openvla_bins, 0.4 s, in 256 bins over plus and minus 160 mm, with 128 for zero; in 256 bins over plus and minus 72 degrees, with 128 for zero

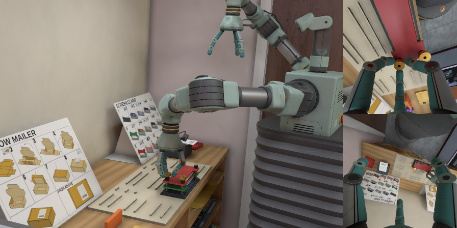R 240 -253 1618, -5 98 20, -53 14 -83, 142, tips 0 -82 147, 71 41 147, -71 41 147. L -13 208 1397, -6 98 20, 98 9 -16, 27, tips 0 21 146, 18 -11 147, -19 -11 147. Base. Camera 577, 6 -98 -20

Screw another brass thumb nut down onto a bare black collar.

128 128 128 128 128 128 255 128 128 128 128 128 128 128 128 128 127 128 128 133 40 110 60 128 130 129 129 127 128 127 129 128 128 128 128
